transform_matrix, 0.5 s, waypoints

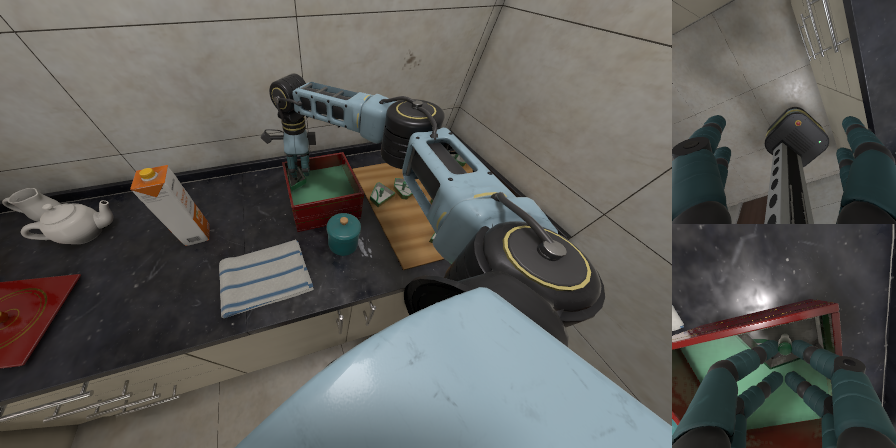R 605 -323 860, 0 1 -100, 80 -61 -1, 10, tips 18 -12 131, 19 14 131, -19 8 130, -19 -9 130. L 289 406 940, 0 0 -100, 67 -74 0, 112, tips 19 66 131, 19 -66 131, -19 -66 131, -19 66 131. Base. Head -40 52. Camera 111 -48 1299, 47 -40 -78, -64 -77 0
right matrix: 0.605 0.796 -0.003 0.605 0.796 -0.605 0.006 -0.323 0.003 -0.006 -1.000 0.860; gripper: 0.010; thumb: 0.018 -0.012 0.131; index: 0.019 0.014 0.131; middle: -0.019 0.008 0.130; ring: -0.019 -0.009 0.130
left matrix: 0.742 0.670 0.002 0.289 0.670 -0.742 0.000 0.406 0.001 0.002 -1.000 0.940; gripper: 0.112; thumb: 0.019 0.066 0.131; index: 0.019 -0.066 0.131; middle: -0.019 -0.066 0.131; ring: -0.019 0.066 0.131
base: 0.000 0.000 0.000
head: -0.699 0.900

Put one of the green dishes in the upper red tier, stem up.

right matrix: 0.605 0.796 0.000 0.607 0.796 -0.605 0.006 -0.321 0.005 -0.004 -1.000 0.850; gripper: 0.008; thumb: 0.018 -0.011 0.131; index: 0.019 0.014 0.132; middle: -0.019 0.009 0.130
left matrix: 0.742 0.670 0.002 0.289 0.670 -0.742 -0.001 0.407 0.001 0.002 -1.000 0.940
